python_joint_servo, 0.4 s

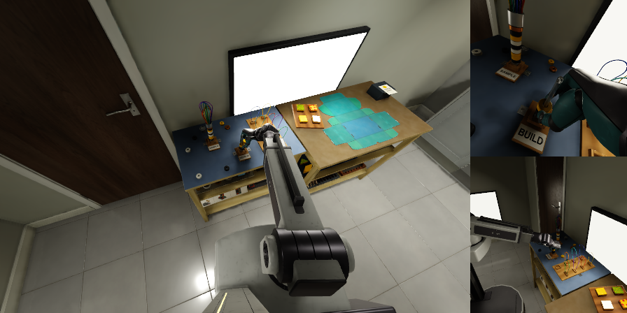R joints 4 72 53 39 -47 -33, 641 75 80, -9 34 -94, 97 26 0, 8, tips 16 26 122, 15 65 123, 7 33 73, -8 30 66, -17 31 59. Torso joints 705. Base. Camera 24 166 892, 55 -4 -84, -8 -100 0
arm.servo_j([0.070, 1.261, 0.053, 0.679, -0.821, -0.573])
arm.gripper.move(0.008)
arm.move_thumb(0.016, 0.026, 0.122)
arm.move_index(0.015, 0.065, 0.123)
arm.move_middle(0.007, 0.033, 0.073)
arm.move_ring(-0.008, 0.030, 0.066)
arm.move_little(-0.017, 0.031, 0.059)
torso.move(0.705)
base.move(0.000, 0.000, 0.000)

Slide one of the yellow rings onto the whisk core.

arm.servo_j([0.069, 1.234, 0.057, 0.691, -0.798, -0.594])
arm.gripper.move(0.000)
arm.move_thumb(0.016, 0.034, 0.120)
arm.move_index(0.016, 0.059, 0.122)
arm.move_middle(0.007, 0.032, 0.072)
arm.move_ring(-0.008, 0.030, 0.063)
arm.move_little(-0.016, 0.031, 0.058)
